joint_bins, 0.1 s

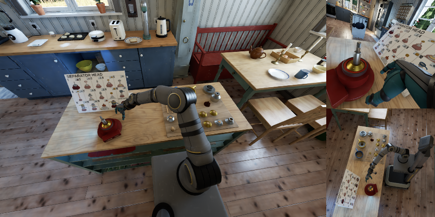R joints -5 50 36 88 15 16 -23, 476 381 105, -26 33 -91, 76 66 2, 44, tips 12 0 105, 13 78 105, 5 37 62. Torso joints 560. Base. Head -8 52. Camera 14 148 725, 61 -9 -79, -15 -99 0

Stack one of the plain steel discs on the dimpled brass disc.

145 129 135 134 127 130 118 142 128 128 128 128 128 128 128 128 128 128 128 128 128 128 128
